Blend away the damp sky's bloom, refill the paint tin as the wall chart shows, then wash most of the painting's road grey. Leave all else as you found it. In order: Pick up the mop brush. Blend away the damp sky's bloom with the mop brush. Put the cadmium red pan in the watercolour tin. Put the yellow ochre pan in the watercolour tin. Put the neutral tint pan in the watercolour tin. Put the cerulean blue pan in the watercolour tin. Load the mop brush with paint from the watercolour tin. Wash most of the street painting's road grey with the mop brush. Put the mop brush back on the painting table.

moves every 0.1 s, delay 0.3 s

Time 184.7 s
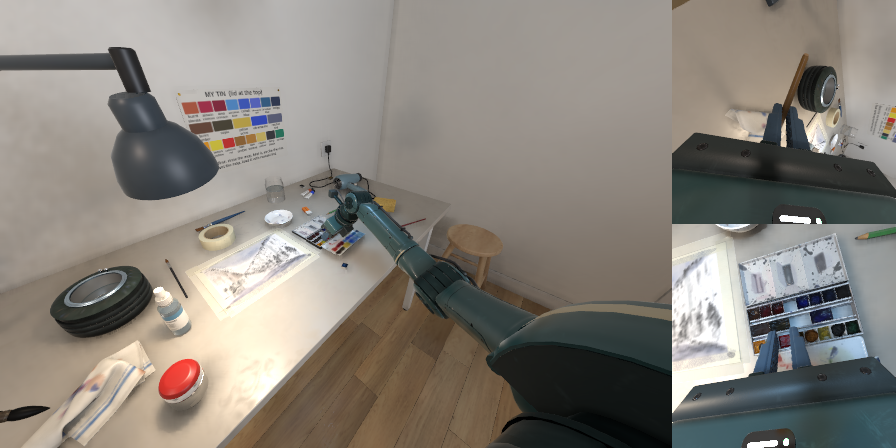C533 R493616405457582538566500575017e552583319 L373584267472570565509434575008e400596176 E475533

hold
R500500500500500500510
R500500500500500500507
hold
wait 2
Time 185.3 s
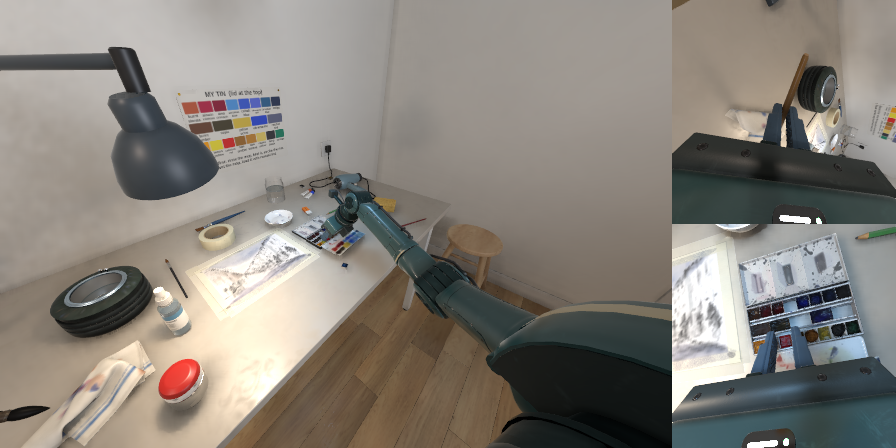C533 R493616405457582538566500575026e552583319 L373584267472570565509434575008e400596176 E475533

hold
E492500
E469500
E437500
E404500
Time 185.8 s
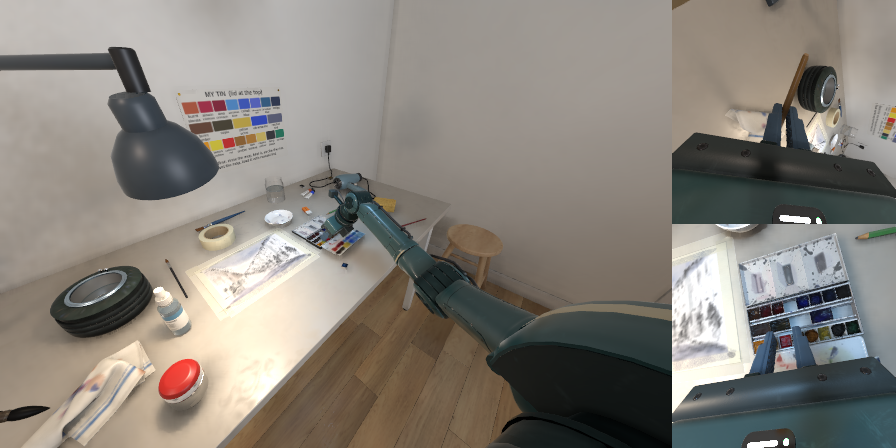C533 R493616405457582538566500575024e552583319 L373584267472570565508434575008e400596176 E475533

E380500
E371500
E379500
E402500
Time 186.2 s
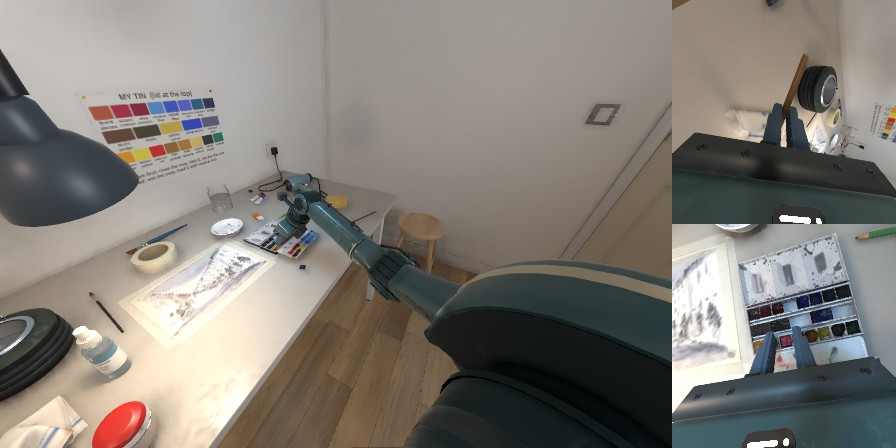C533 R443616395448582524542500591024e524583329 L366584230455570555487434574008e417596150 E459533

E436500
hold
hold
hold
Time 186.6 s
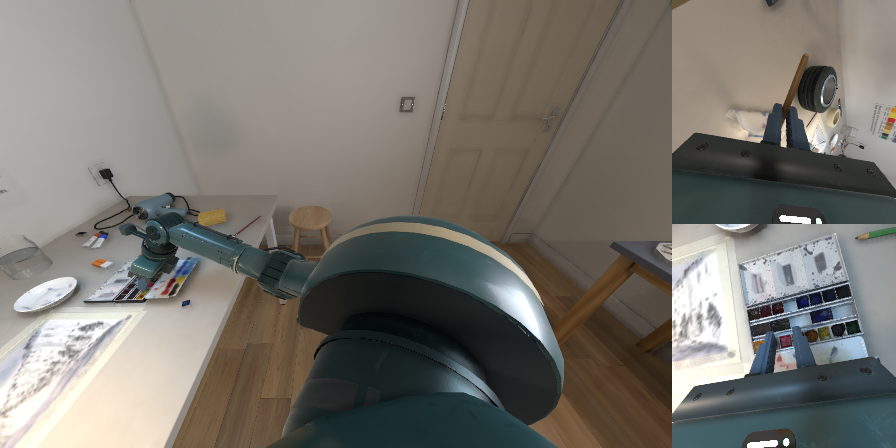C533 R368616346443582496494500600024e471583327 L380584164434570527453434559008e463596119 E430533

hold
hold
hold
R500494500500500500516e501497504
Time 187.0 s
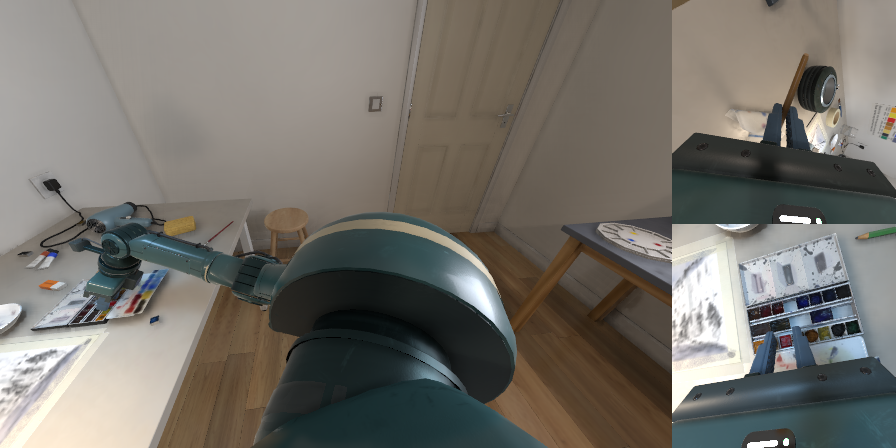C533 R360616336443582492486500599024e463583324 L385584155432570522449434556008e471596116 E426533

R501487500e501495506
R503480501
R506479503
R516485507
R528493511
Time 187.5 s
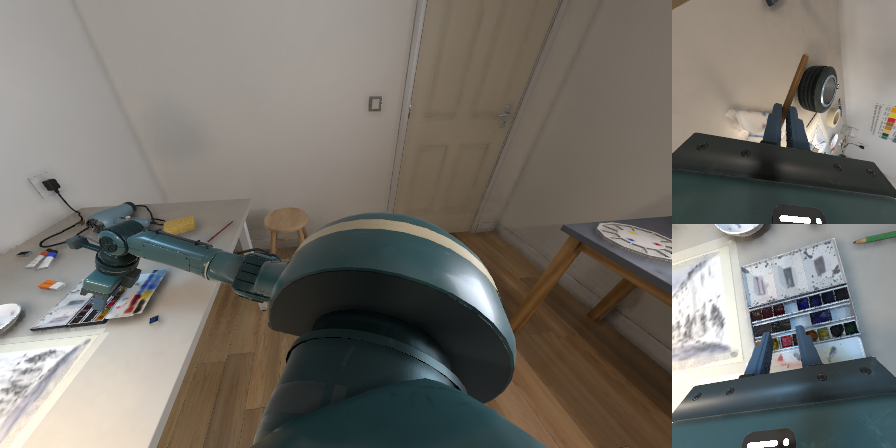C533 R360613336443582492486500599037e463582326 L385584155432571522449434556008e471596116 E426533

R539498516
R545498519
R547498520
R548498520e546503520
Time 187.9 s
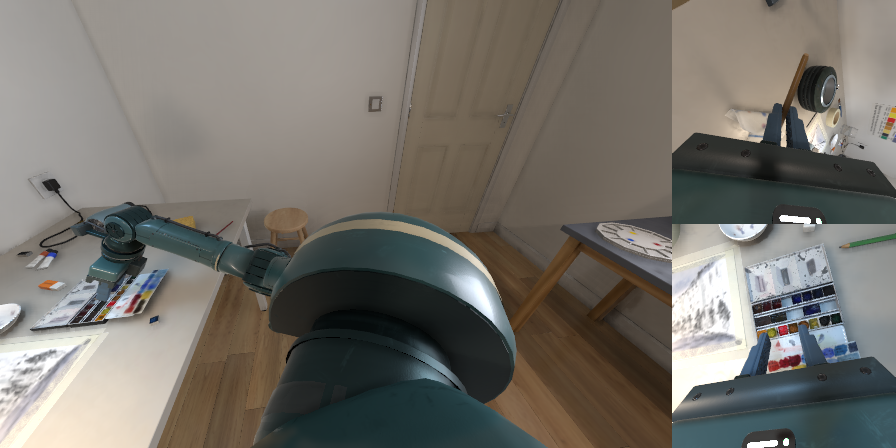C533 R367607339443582492487500599040e469583330 L385584155432570522449434556008e471596116 E426533

R549499520e548500519
R548498520500500500500e548498516
R548498520
R548498520
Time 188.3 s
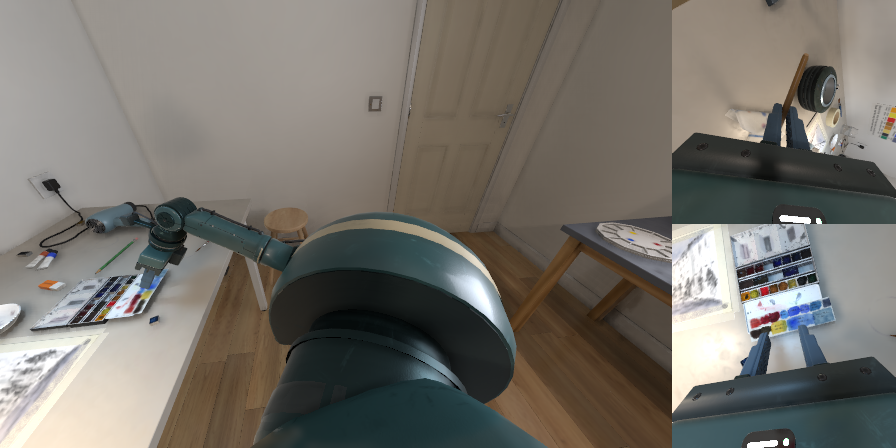C533 R387606347443582492487500599040e488587339 L385584155432570522449434555008e471596116 E426533

R549499520
R549498520
R548498520
R547498520
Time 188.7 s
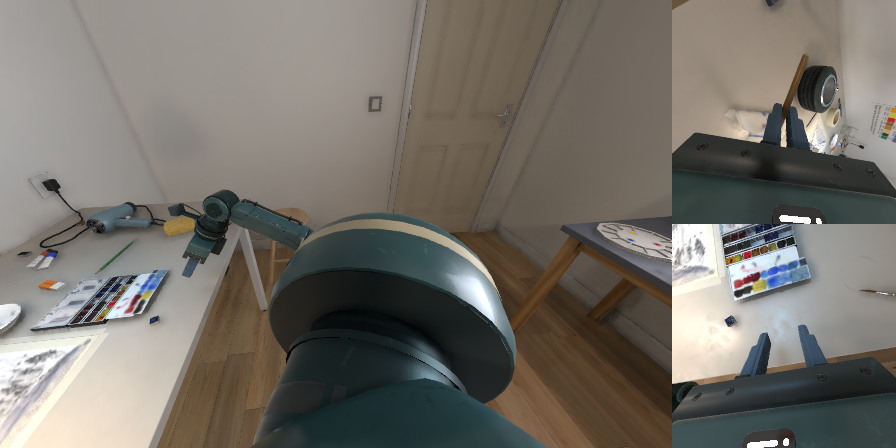C533 R408605356443582492487500599040e508585345 L385584155432570522449434555008e471596116 E426533

R545499520
R540499517501500500500
R529500512
R519500508
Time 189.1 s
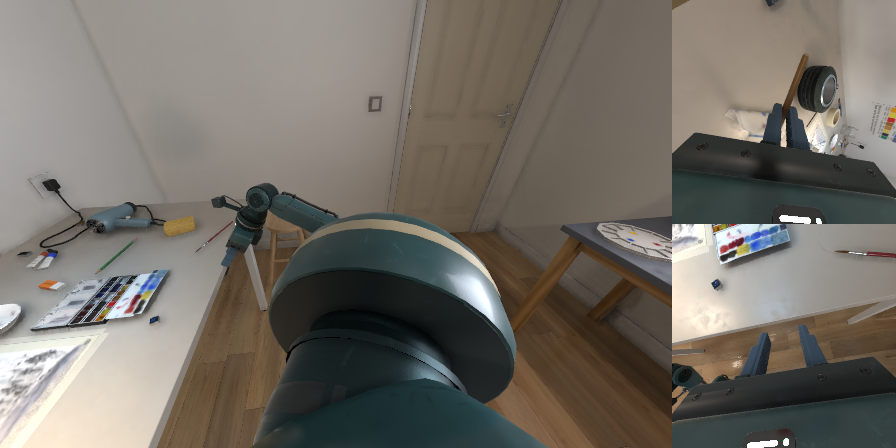C533 R429604364443582492487500599040e527582345 L385584155432570522449434555008e471596116 E426533

R508500505
R503501502
hold
hold
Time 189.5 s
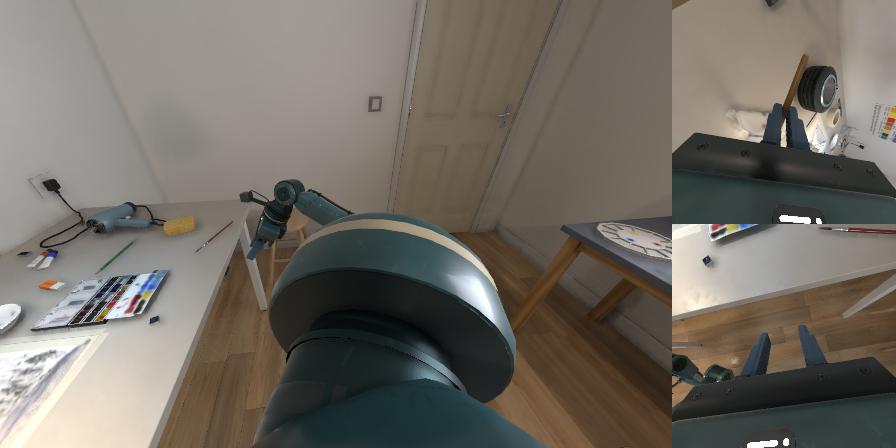C533 R442603369443582493486499599040e536584341 L385584155432570522449434555008e471596116 E426533

hold
B500499501
B499497504
B498495506
B496494509
B496492511
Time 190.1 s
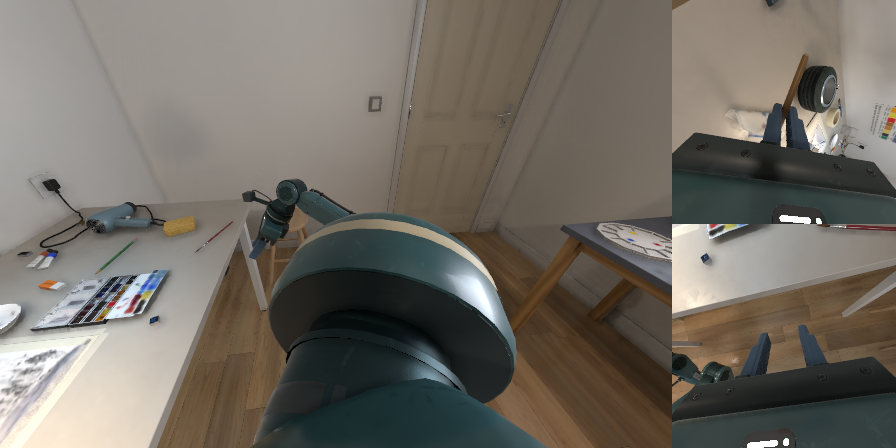C533 R442603370443582493487499599040e536584341 L385584155432570522449434555008e471596116 E426533

B495490514
B494488516
B493486518
B493485520
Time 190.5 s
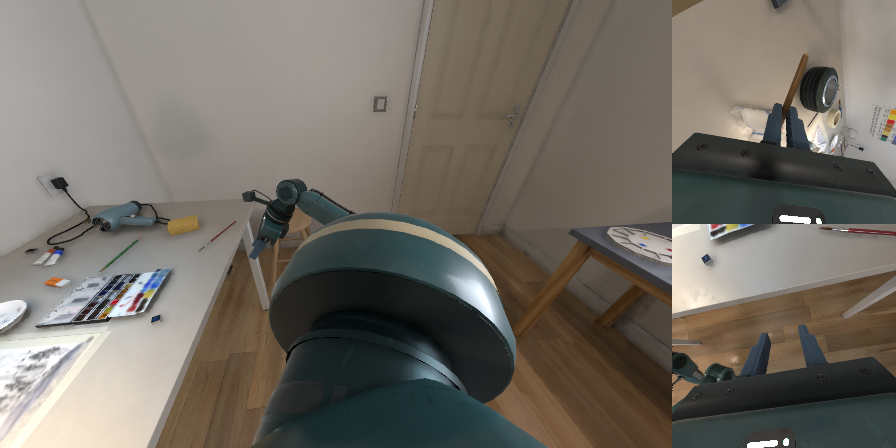C533 R442603370443582493487499599040e536584341 L385584155432570522449434555008e471596116 E426533

B492483523
B491481526
B490479528
B490478530
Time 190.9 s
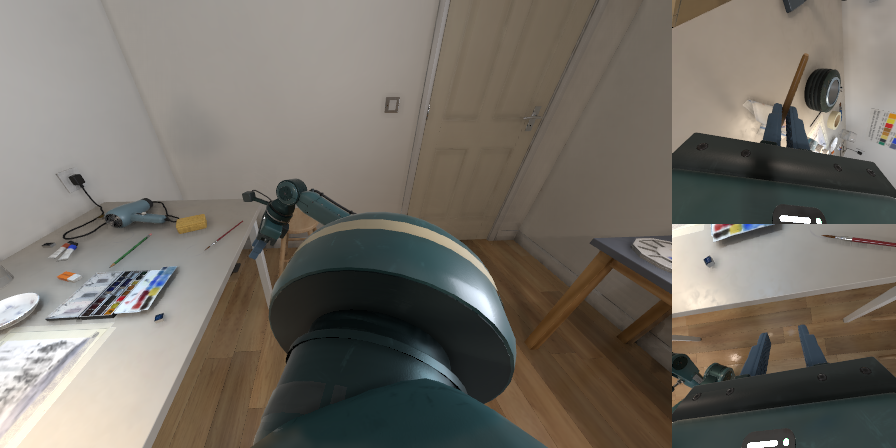C533 R442603370443582493487500599040e536584341 L385584155432570522449434555008e471596116 E426533

B489476532
B488475534
B487473536
B487472537
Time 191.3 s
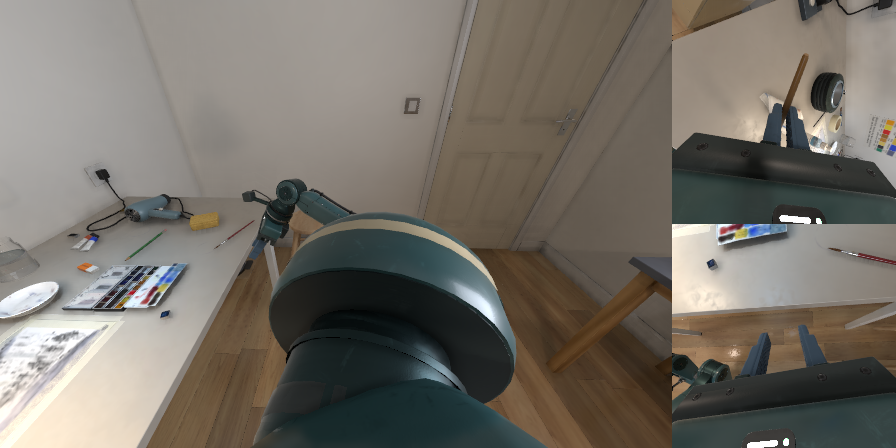C533 R442603370443582493487499599040e536584341 L385584155432570522449434555008e471596116 E426533

B487471539
B486470541
B485468543
B485466545
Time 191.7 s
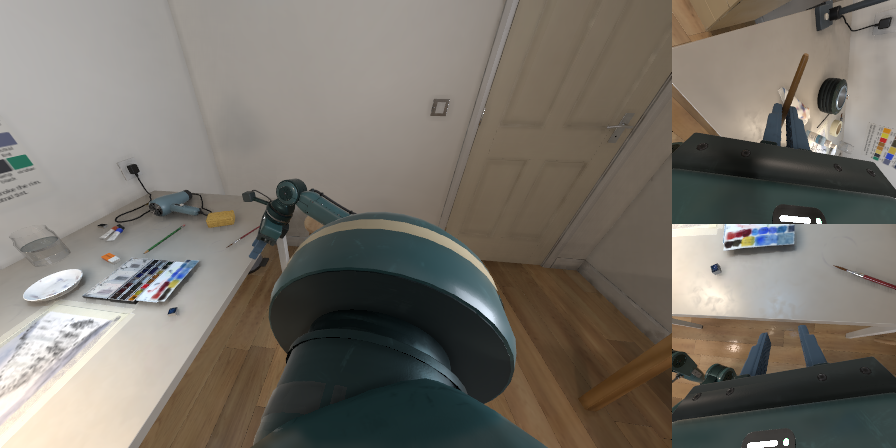C533 R442603370443582493487499599040e536584341 L385584155432570522449434555008e471597116 E426533

B484465547
B484464547
B484463549
B484463549
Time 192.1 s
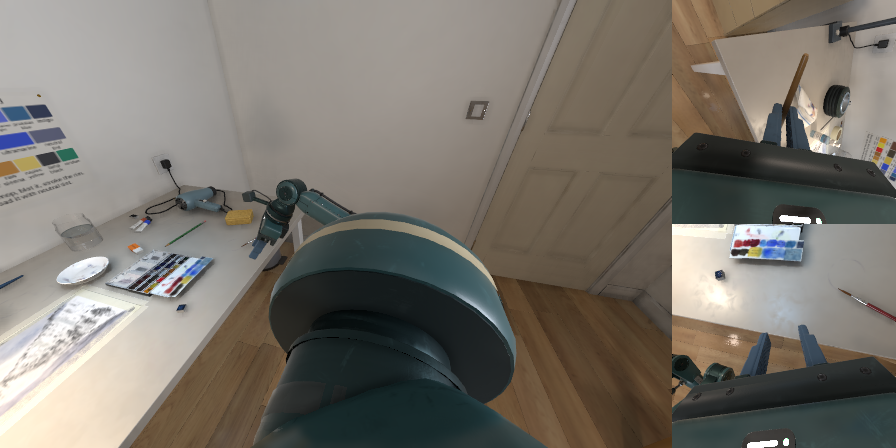C533 R442603370443582493487499599040e536584341 L385584155432570522449434555008e471597116 E426533

B483462551
B482461552
B482461553
B482460553
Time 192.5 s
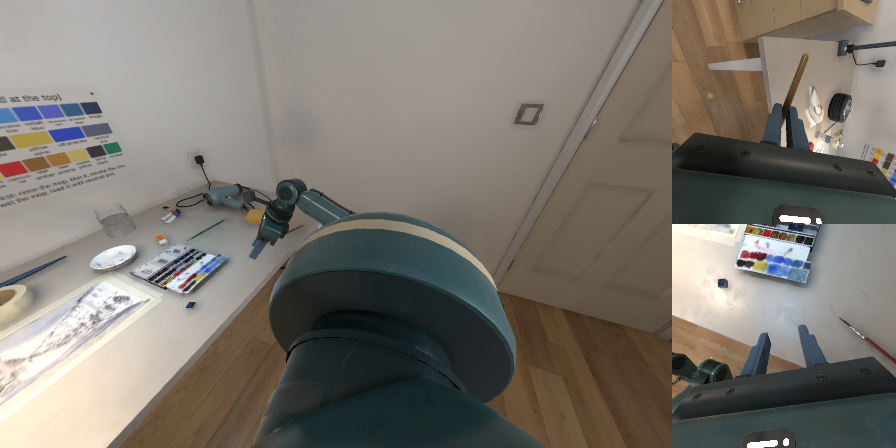C533 R442603370443582493487500599040e536584341 L385584155432570522449434556008e471597116 E426533

B482459555
B482459554
B482459555
B482459555
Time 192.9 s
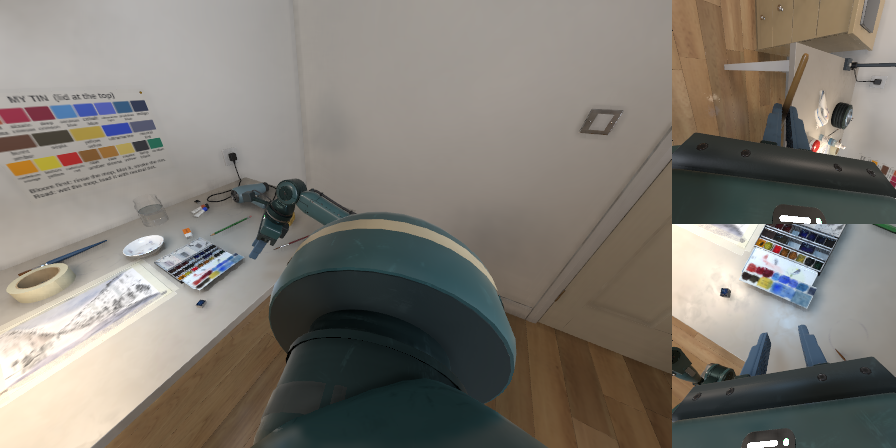C533 R442603370443582493487499599040e536584341 L385584155432570522449434555008e471597116 E426533

B481458556
B481458556
B482458555
B482458556
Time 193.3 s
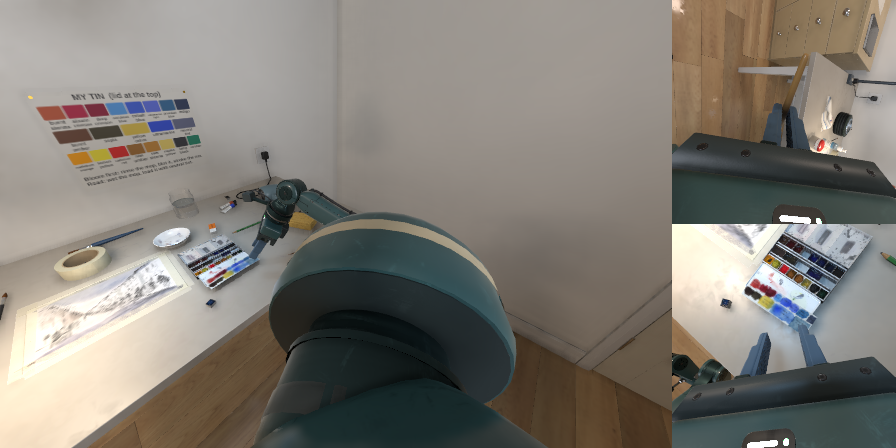C533 R442603370443582493487500599040e536584341 L385584155432570522449434555008e471597116 E426533

B482459555
B482459555
B482459554
B482460554
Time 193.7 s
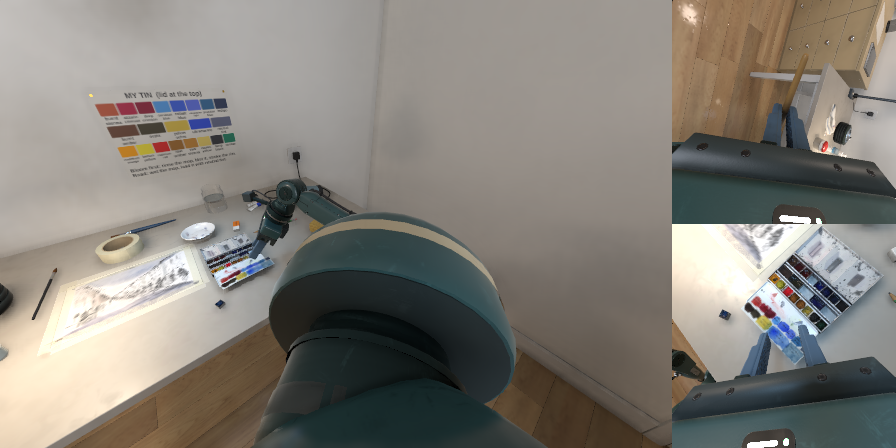C533 R442603370443582493487500599040e536584341 L385584155432570522449434555008e471597116 E426533

B482461553
B482461552
B483462551
B483463550
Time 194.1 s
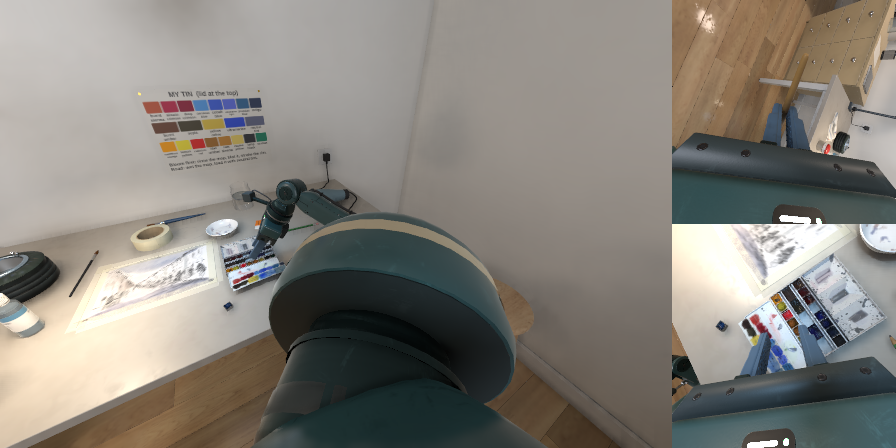C533 R442603370443582493487500599040e536584341 L385584155432570522449434555008e471597116 E426533

B484464548
B484464548
B484465546
B485466545
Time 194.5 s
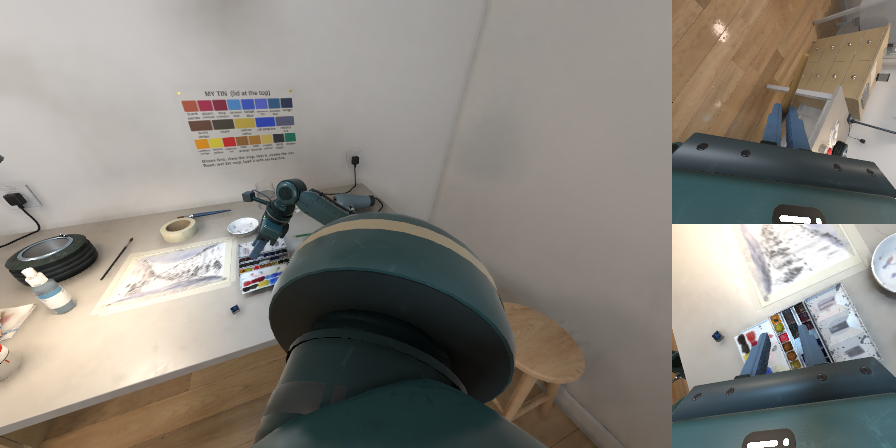C533 R442603370443582493487500599040e536584341 L385584155432570522449434555008e471597116 E426533

B485468543
B486469541
B486471540
B487472537
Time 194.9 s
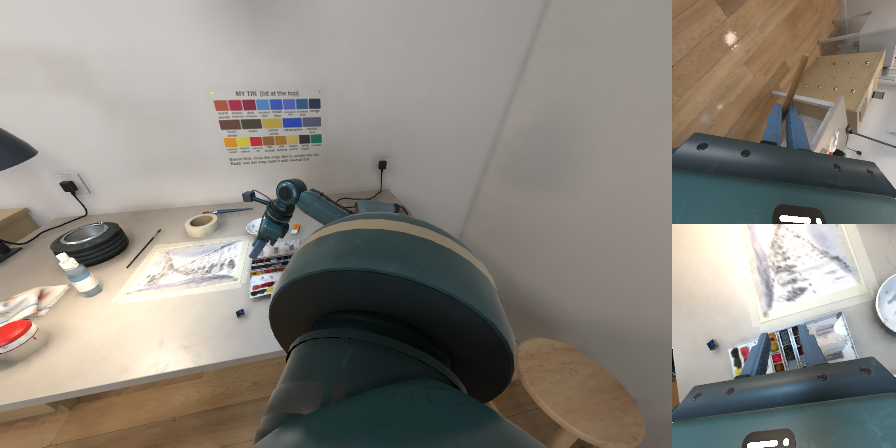C533 R442603370443582493487500599040e536584341 L385584155432570522449434555008e471596116 E426533

B488473535
B489475534
B489477533
B489478530
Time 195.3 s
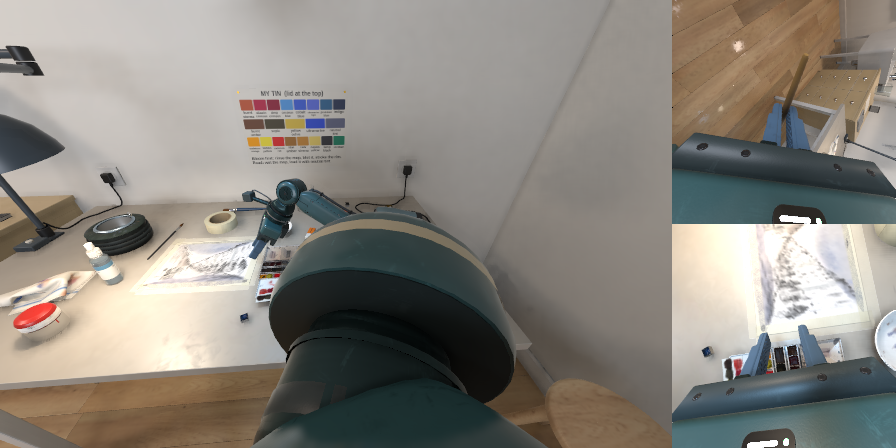C533 R442603370443582493487500599040e536584341 L385584155432570522449434555008e471596116 E426533

B490479527
B491481525
B492483523
B493485521
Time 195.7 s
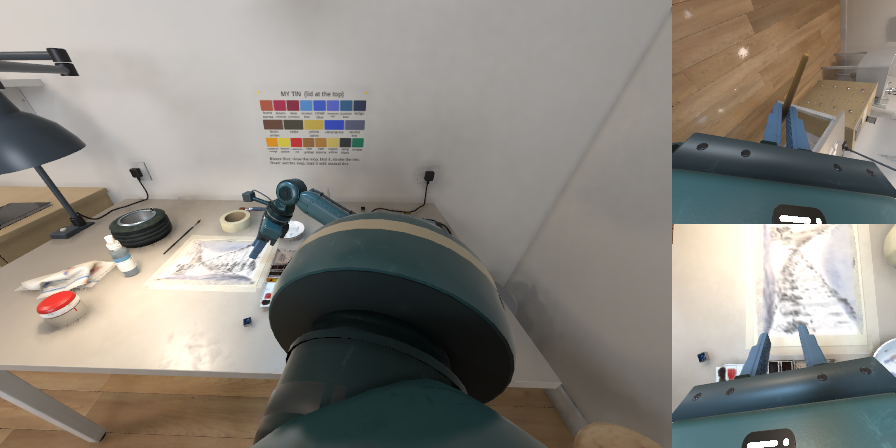C533 R442603370443582493487499599040e536584341 L385584155432570522449434555008e471597116 E426533

B493486519
B494488516
B495490514
B496492511
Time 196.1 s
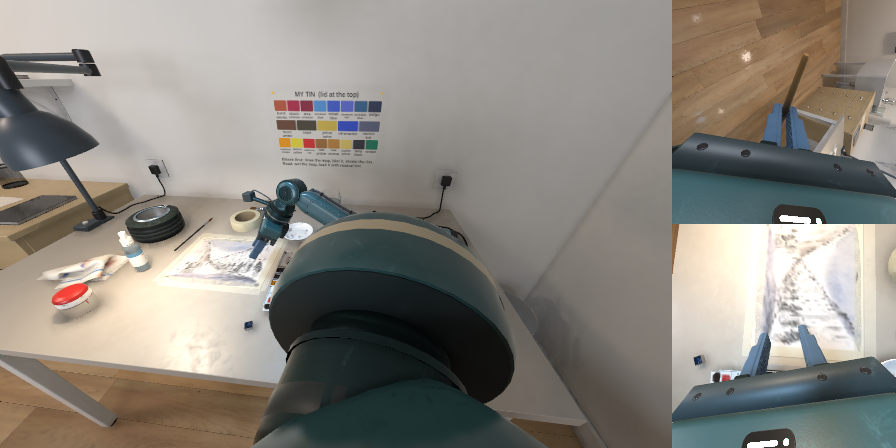C533 R442603370443582493487500599040e536584341 L385584155432570522449434555008e471596116 E426533

B497494508
B498496506
B499497504
hold
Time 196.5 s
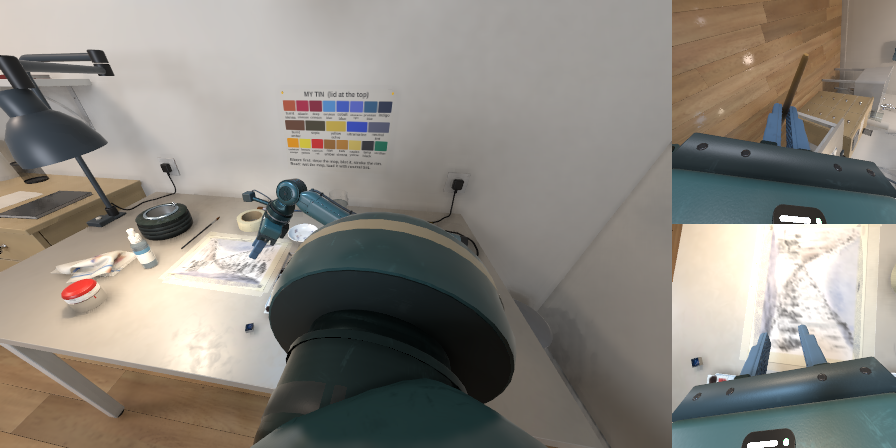C533 R442603370443582493487500599040e536584341 L385584155432570522449434555008e471596116 E426533

hold
hold
R506499503500502500500
R514499507500505500500
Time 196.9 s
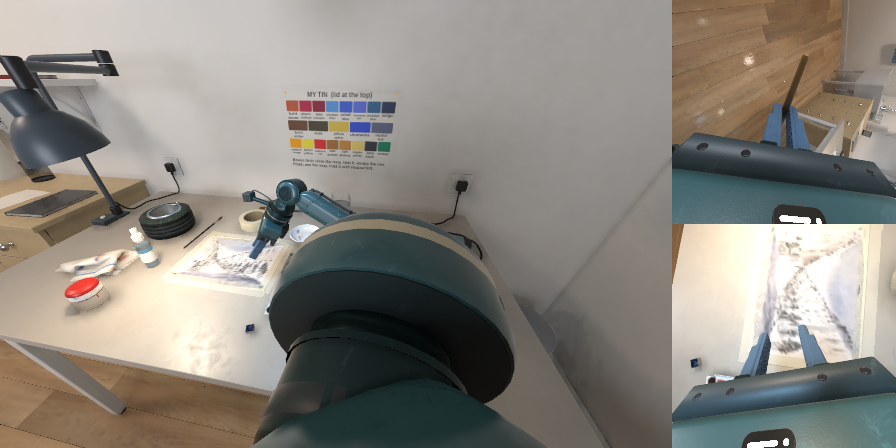C533 R442603370443582493487500599040e536584341 L385584155432570522449434556008e471596116 E426533

R527498512501509499500
R538496517502513499500
R545495520502516499500
R549495522501518499500
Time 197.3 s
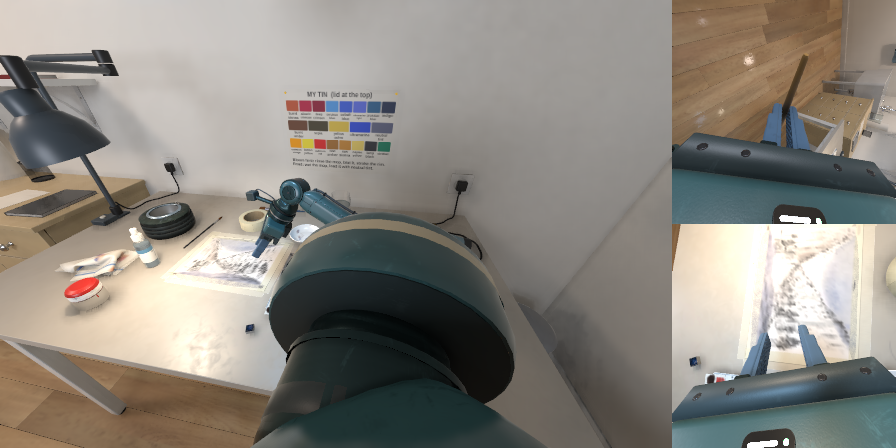C533 R445603371443582495490500600040e538585339 L385584155432570522449434556008e471596116 E426533

R551495523501518498500
R551495523502518498500
R551495523502518498500e517502484
R551495523502518498500e516500486
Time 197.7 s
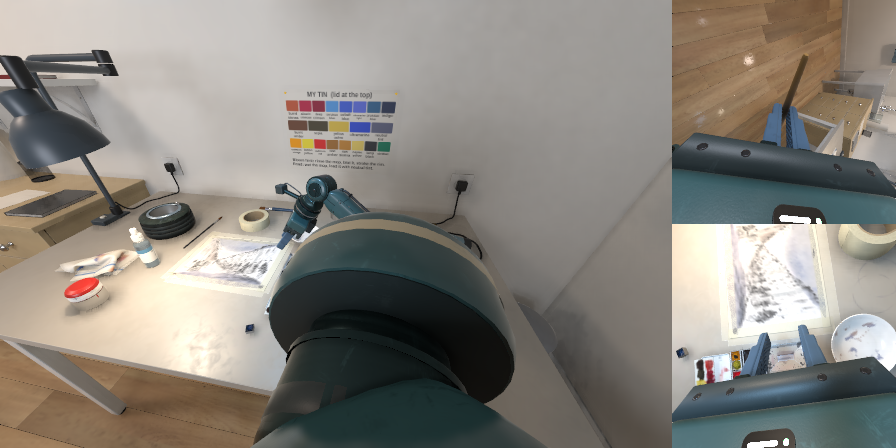C533 R464601379444582510513497599040e547589331 L385584155432570522449434556008e471596116 E426533

R552495523502518499500e513500487
R552495522502518499500e511500488
R551495522501518498500
R552495522501518498500
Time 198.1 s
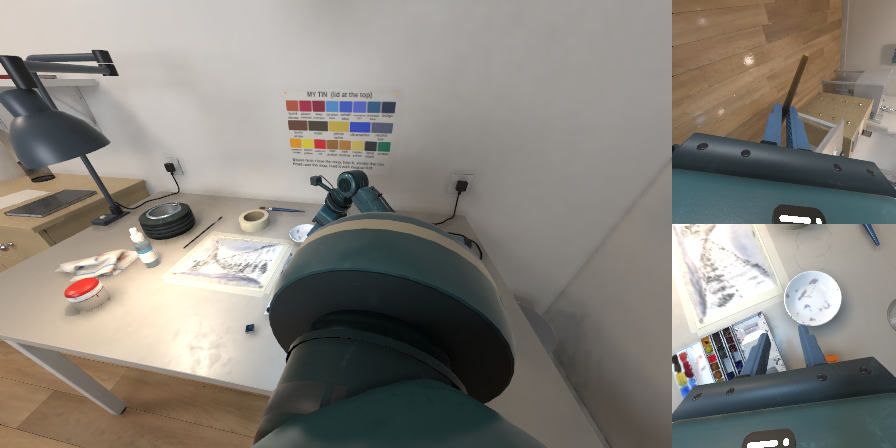C533 R486599389451583526539494592040e554591324 L385584155432570522449434555008e471596116 E426533

R552494522502518499500
R552494522502518499500
R552495522502519498500e508493498
R552496520501518498500e509492499
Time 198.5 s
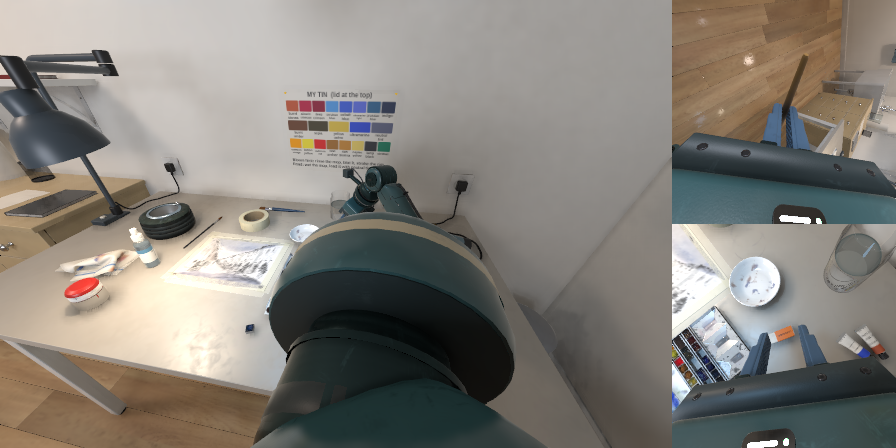C533 R509596399461583540562492578040e558590320 L385584155432570522449434556008e471596116 E426533

R553499517500518499500e507494499
R553503515499518500500e505495499
R554507512498518501500e505495498
R554509508497518502500e505496498
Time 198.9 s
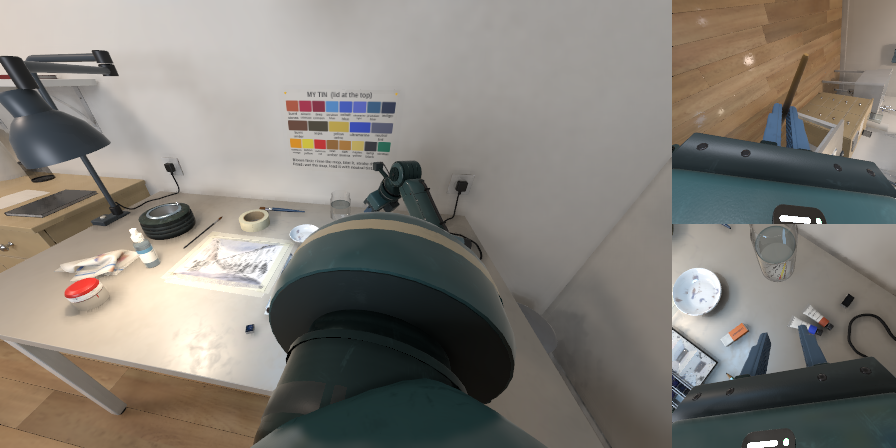C533 R532594408475583550580489558040e561588318 L385584155432570522449434555008e471597116 E426533

R554512505497517502500e499500502
R554514504496517502500e495501506
R552515504496517503500e499495507
R552514504496517503500
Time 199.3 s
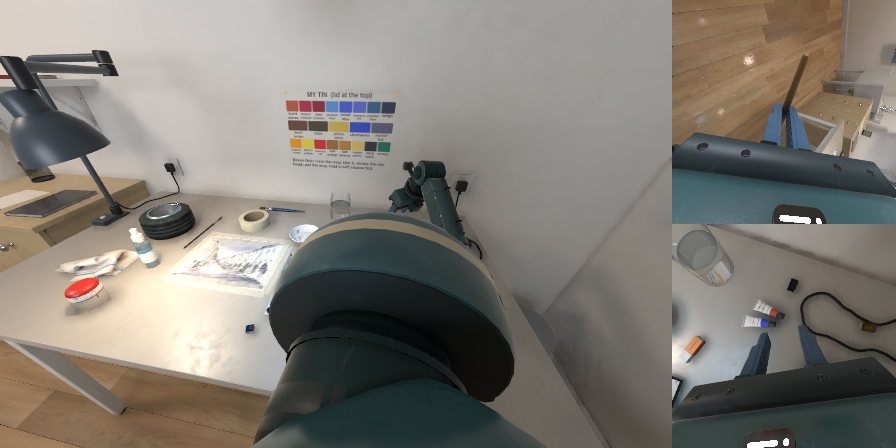C533 R556597413488584553593492535040e563586318 L385584155432570522449434556008e471597116 E426533

R549513503496516502500
R544511503496514502500
R533508503497510501500e497490513
R520505502499507500500e495496510
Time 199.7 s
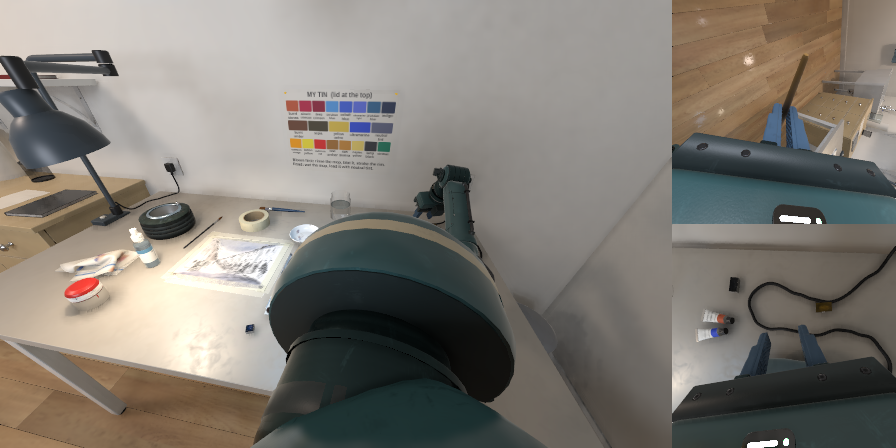C533 R579603415497587549599498510040e563584321 L385584155432570522449434556008e471596116 E426533

R508503501
hold
R500500500500500500500
hold
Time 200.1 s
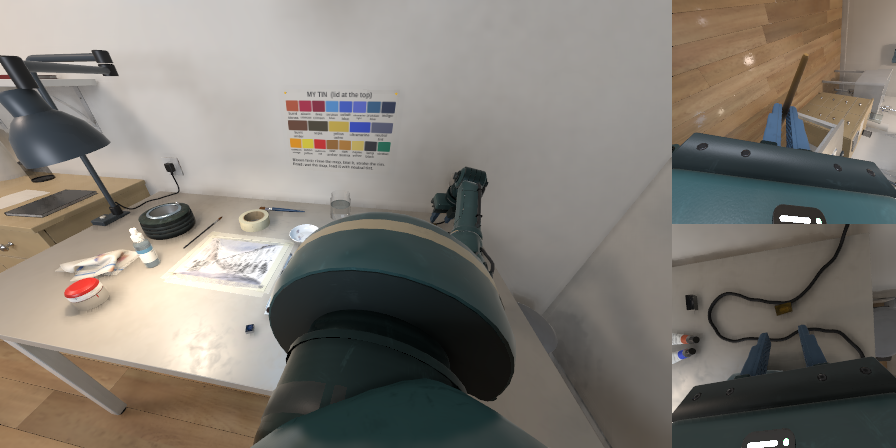C533 R594607416502589545600500494040e563579325 L385584155432571522449434555008e471596116 E426533

hold
hold
hold
R499502505500499500500
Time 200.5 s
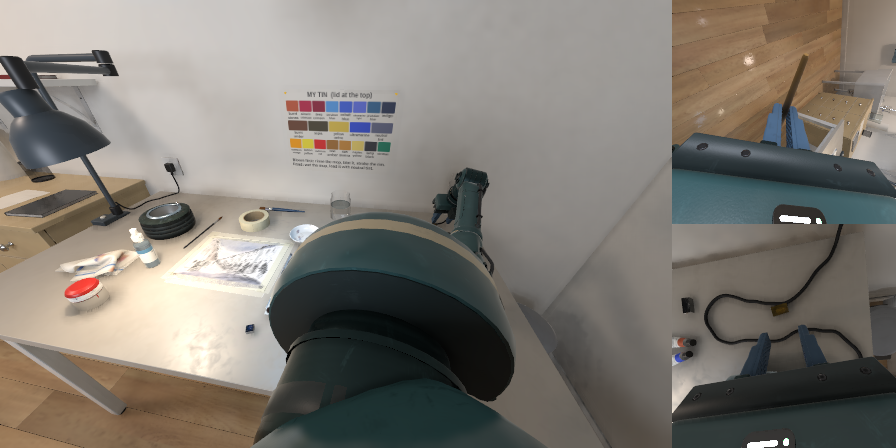C533 R595607416503589546600500493040e563579325 L385584155432570522449434556008e471597116 E426533

R499506510
R499511518500497500500
R500515525500496500500
R500516526500496500500
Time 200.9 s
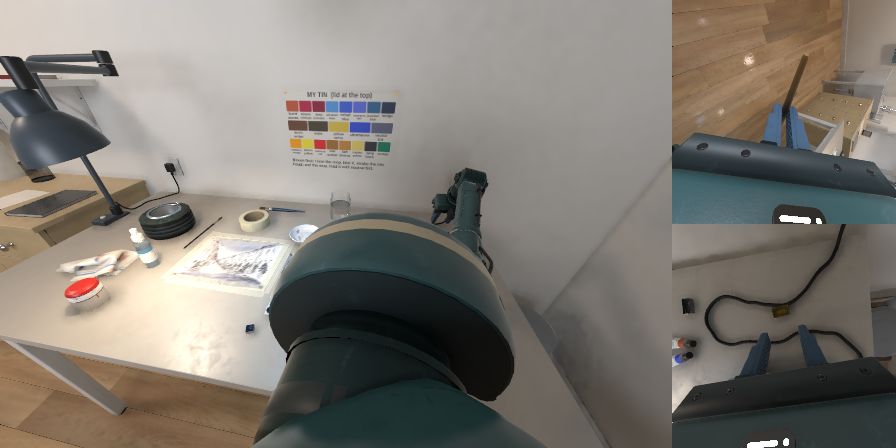C533 R594607418502589546600500494040e562579326 L385585155432570522449434555008e471597116 E426533

R500516521500497499500
R499514512
R500511505
R501507502500500500500
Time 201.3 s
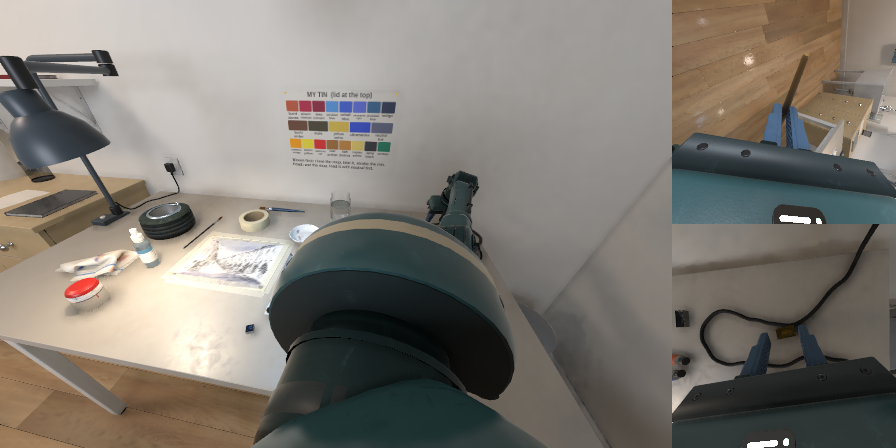C533 R594614427500589545600500500040e559570335 L385584155432570522449434556008e471597116 E426533

R500502501
hold
hold
hold
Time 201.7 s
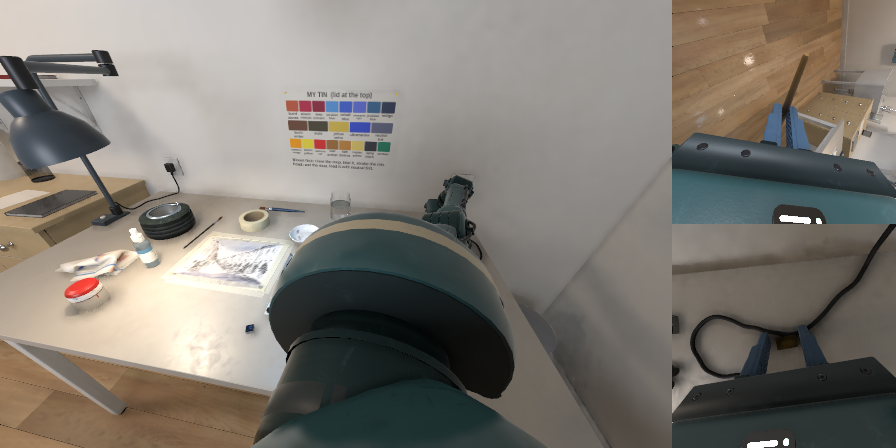C533 R594618429500589545600500500040e557565340 L385585155432570522449434555008e471597116 E426533

hold
hold
R500500500500500500460
hold
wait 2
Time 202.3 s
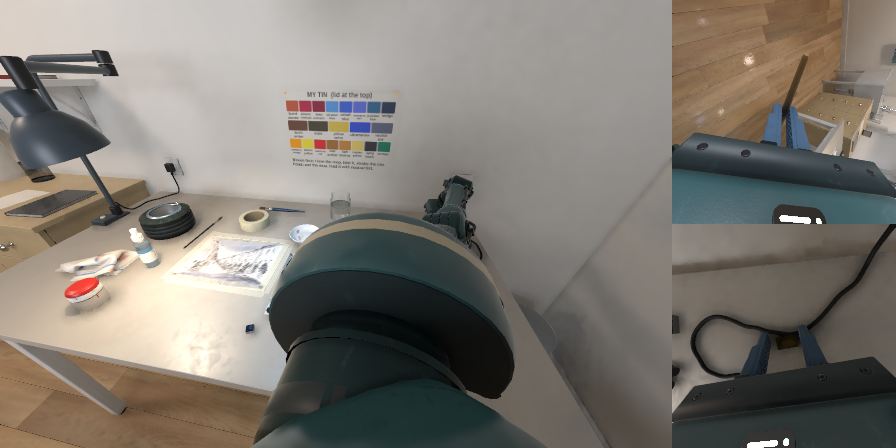C533 R594618429500589545600500500040e557565339 L385585155432570522449434556008e471597116 E426533

hold
hold
R500498500
R500494500
R501489500
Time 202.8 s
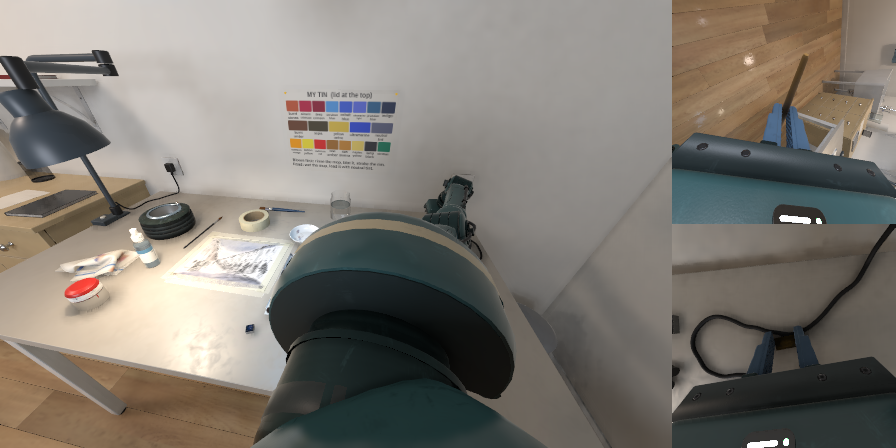C533 R594618429500589545600500500028e557565339 L385585155432570522449434556008e471597116 E426533

R501483500
R500481501
R500486500
R499492500
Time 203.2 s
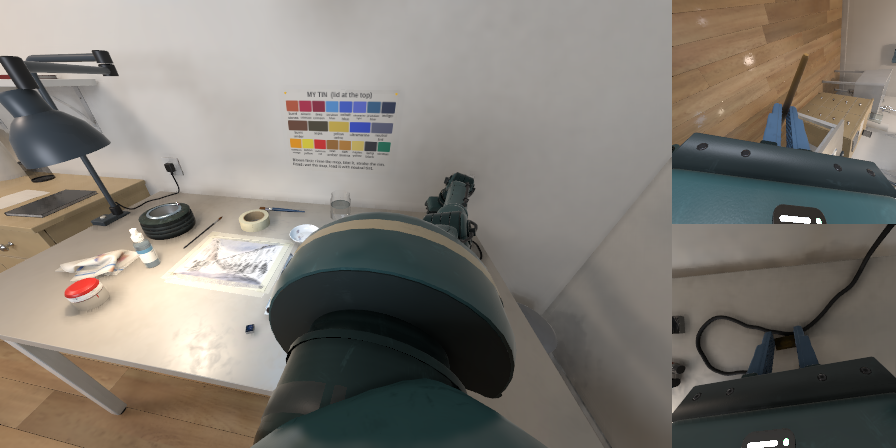C533 R595615429500589545600500500028e557565339 L385584155432570522449434556008e471597116 E426533

hold
hold
hold
R496498499500498500500
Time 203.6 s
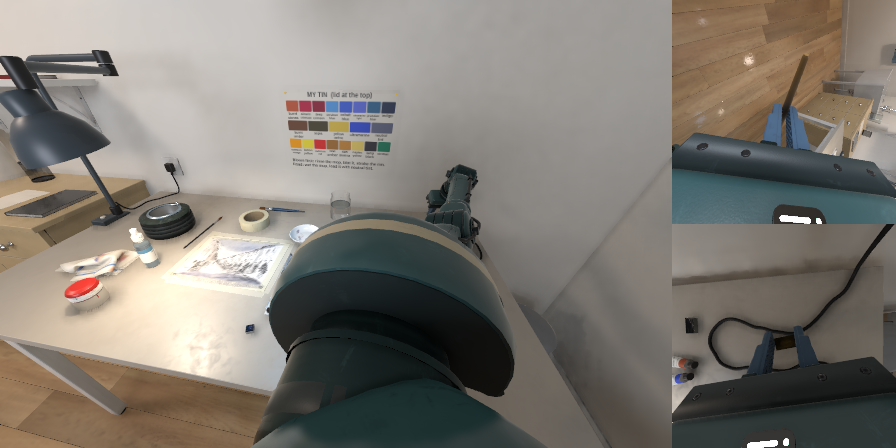C533 R594609429500589545600500500028e558564339 L385585155432570522449434556008e471597116 E426533

R491496497500495499500
R483493495501491499500
R475490492501487499500
R469488490501484498500
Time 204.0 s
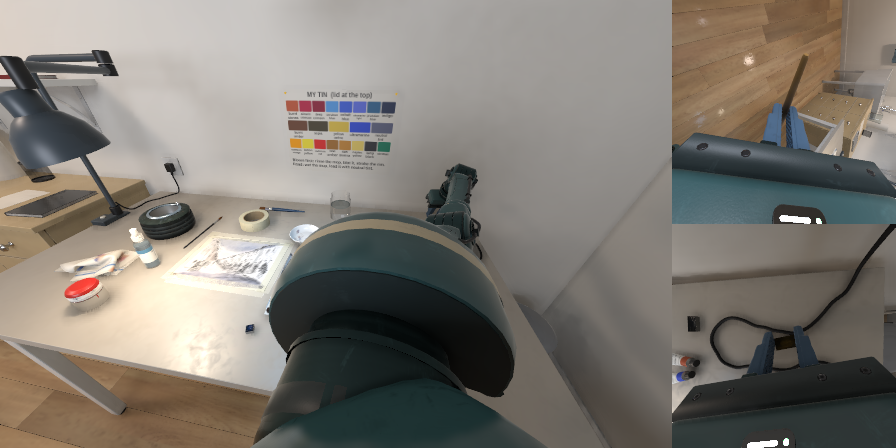C533 R593609429499589545600499502028e558565338 L385585155432570522449434556008e471597116 E426533

R465487489501483498500
R463486488501482498500
R464485488501481498500
R464486488501482498500
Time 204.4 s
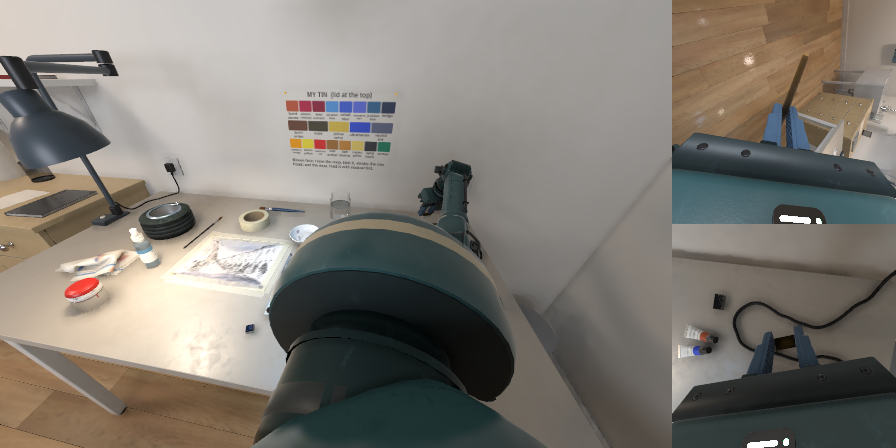C533 R582604426493588546597496522028e559574333 L385585155432571522449434556008e471597116 E426533

R464486489501482498500e501506495
R464486489501482498500e502503496
R465486488501482498500
R465485488501482498500
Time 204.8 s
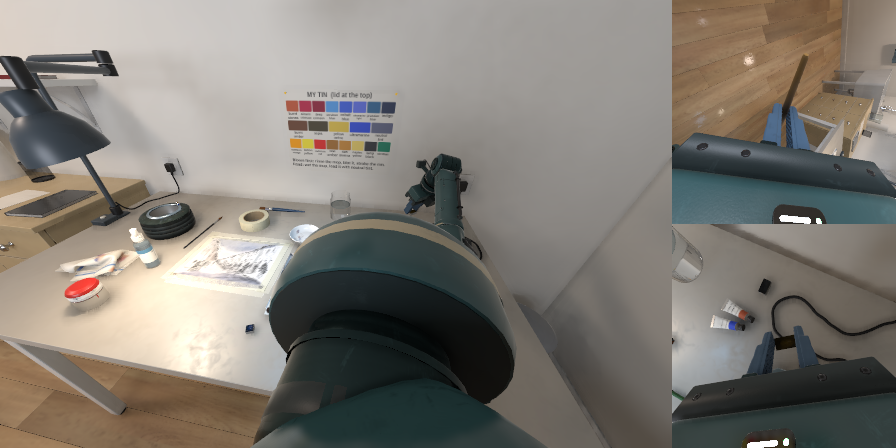C533 R566598421484588545588492547028e558580330 L385584155432570522449434556008e471596116 E426533

R465485489501481498500
R464485489501481498500
R464486488501482498500
R464486488501482498500e505492502
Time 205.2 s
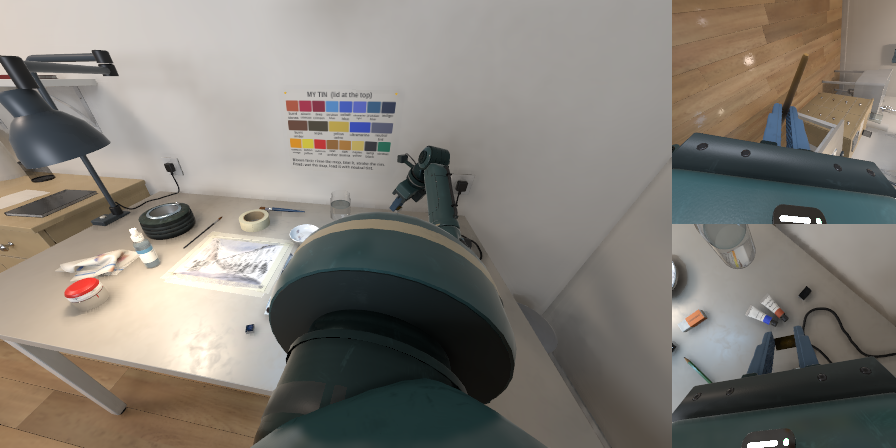C533 R550592416476588541572488569028e558581328 L385584155432570522449434556008e471596116 E426533

R465486488501482498500e508488502
R466486488501482498500e502490505
R465486489501483498500e501489507
R468487489501484498500e504486506
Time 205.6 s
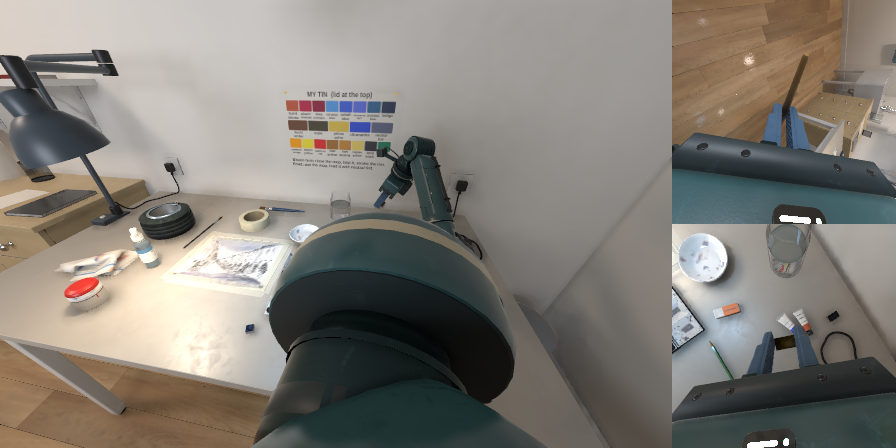C533 R535585410469588534550485585028e558580330 L385584155432571522449434555008e471596116 E426533

R473488490501486498500e502488506
R479491493501489499500
R487496496500493500500
R495498498
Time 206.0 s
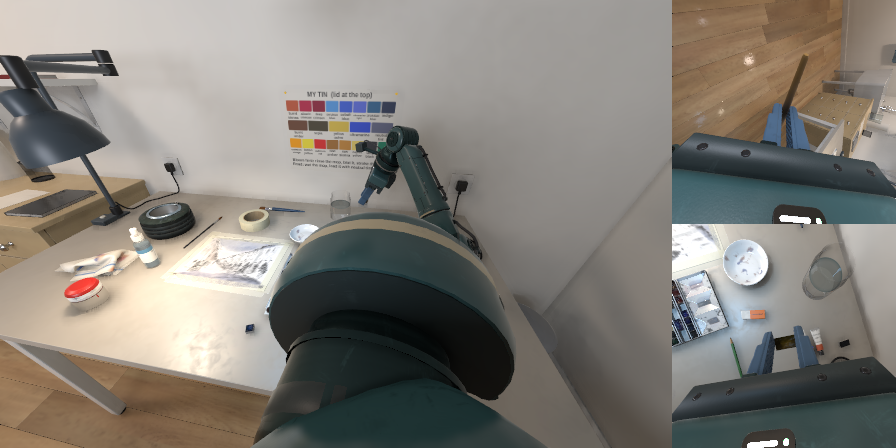C533 R520580405464589528527482595028e560575332 L385584155432571522449434555008e471597116 E426533

R499499500
R500500500500500500500
R500500500
B500500499
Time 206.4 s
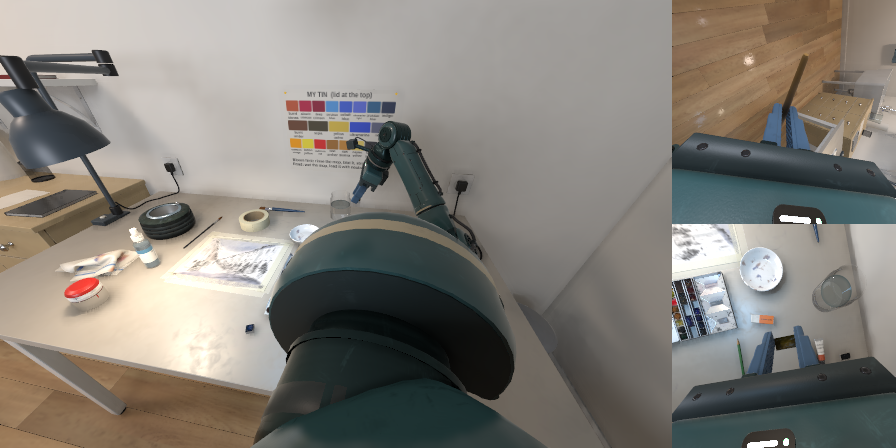C533 R516578404462589525518481596028e559573334 L385584155432570522449434556008e471596116 E426533

B496500491
B489502475
B481503458
B475504445
B471505437
